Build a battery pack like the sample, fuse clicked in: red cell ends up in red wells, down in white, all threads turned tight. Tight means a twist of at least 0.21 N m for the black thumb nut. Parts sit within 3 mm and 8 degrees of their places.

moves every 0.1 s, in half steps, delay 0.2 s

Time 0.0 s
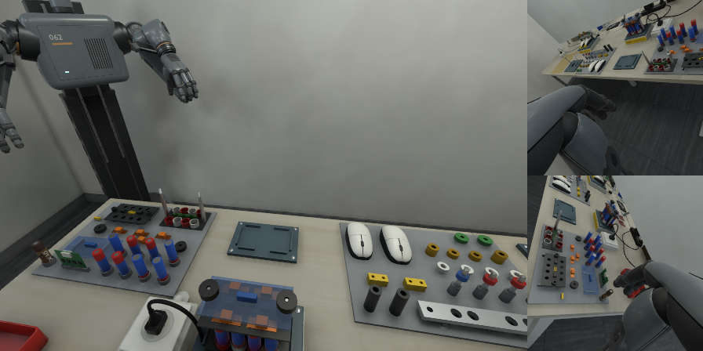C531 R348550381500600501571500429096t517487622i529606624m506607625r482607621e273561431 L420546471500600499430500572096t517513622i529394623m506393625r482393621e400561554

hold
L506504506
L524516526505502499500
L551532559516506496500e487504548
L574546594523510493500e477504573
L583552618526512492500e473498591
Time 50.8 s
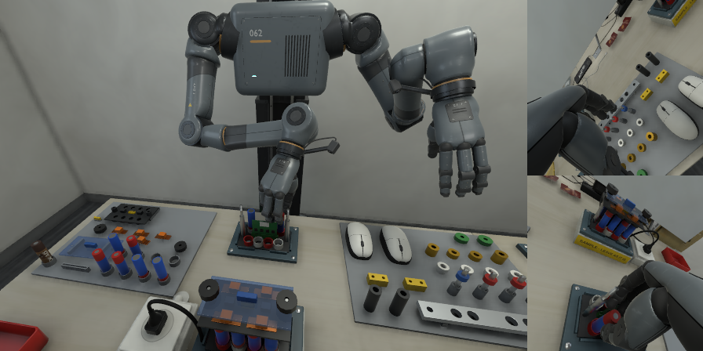C531 R507593359501600500443500418021t516528624i525565625m506565624r487541564e445565424 L586560351528596509522485596096t517513622i529394623m506393625r482393621e610559438

R483434494500502500500e495488481
R463428487500504500500e508502502
R432452480500504500500e500514523
R410486476502504501500e468508525
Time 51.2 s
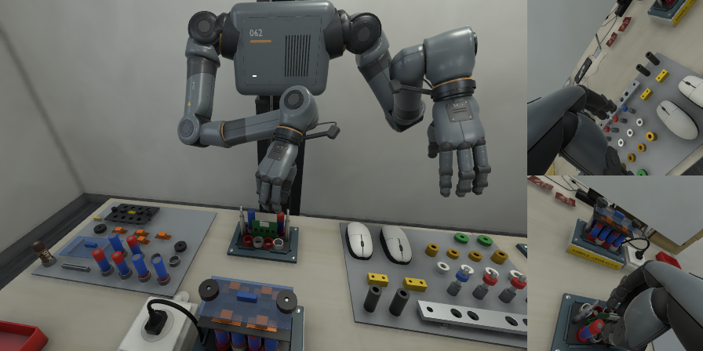C531 R503580357501600500442500418021t516528624i525565625m506565624r487540567e446564423 L586560351527596509522485596096t517513622i529394623m506393625r482393621e610559438

R398504471502504501500
R399512470500504500500
R399514470500506500500
R401514471
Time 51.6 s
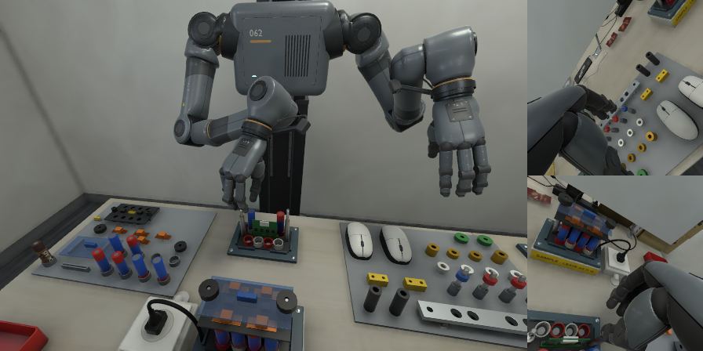C531 R482579351501600501440501420021t516528624i525565625m506565624r487540567e437565428 L586560351528596509522485596096t517513622i529394623m506393625r482393621e610559438

R401514471499504502500e448488520
R400516472499504502500e449486518
R398514471500504500500e456486518
R401514471500506500500e462486517
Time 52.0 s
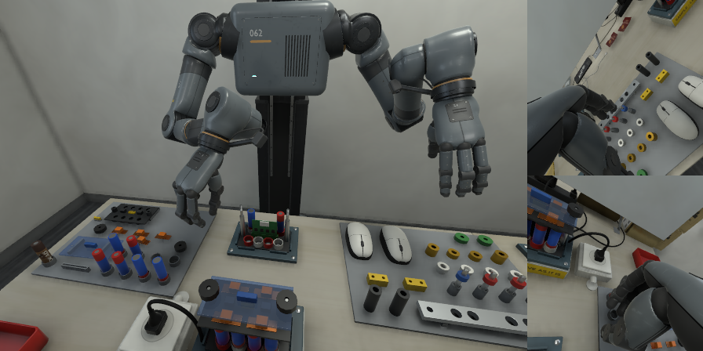C531 R461583344501600501437501422021t516528624i525565625m506565624r487540567e426563433 L586560351527596509522485596096t517513622i529394623m506393625r482393621e610559438

R401514471e464484513
R403514472499504502500e468484511
R406514474499504502500e473484507
R412512475500504500500e475484503
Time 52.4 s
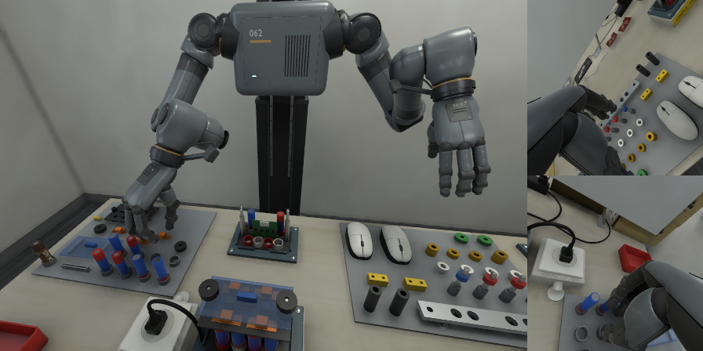C531 R439586337501600501435501424021t516528624i525565625m506565624r487540567e418559435 L586560351527596509522485596096t517513622i529394623m506393625r482393621e610559438

R428510480500504500500
R447506484
R471502490
R492500498
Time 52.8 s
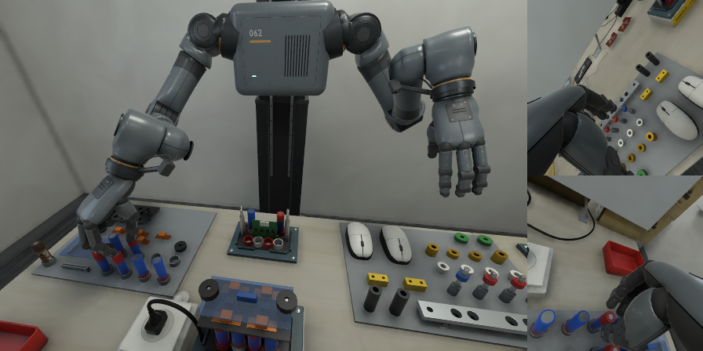C531 R423589332501600502433502426021t516528624i525566625m506565624r487540567e414557435 L586560351528596509522485596096t517513622i529394623m506393625r482393621e610559438

hold
hold
R502516501
R502530501
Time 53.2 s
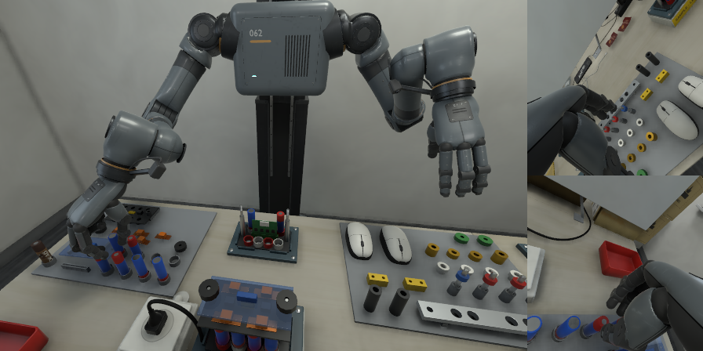C531 R422589332501600501433501426021t516528624i525566625m506565624r487540567e414556435 L586560351527596509522485596096t517513622i529394623m506393625r482393621e610559438

R500532500
R500524500497502501500
R502514501
R502504501500500500500
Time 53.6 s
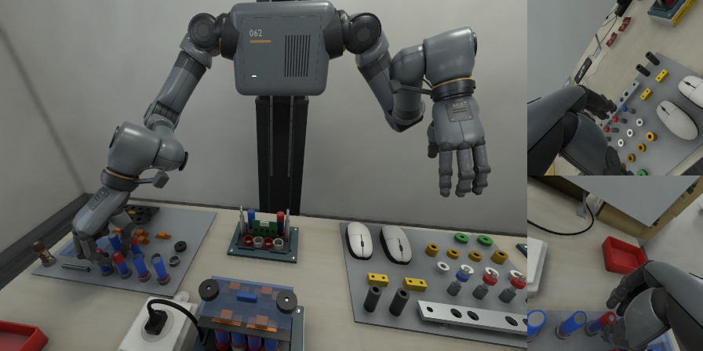C531 R422595332500600501432501426021t516528624i525566625m506565624r487540567e415558437 L586560351528596509522485596096t517513622i529394623m506393625r482393621e610559438

R500500500
hold
Rt500503500i500497500m500498500
Rt500505500i499494500m500496500
Rt500505500m500496500
Rt500505500i499494500m500495500
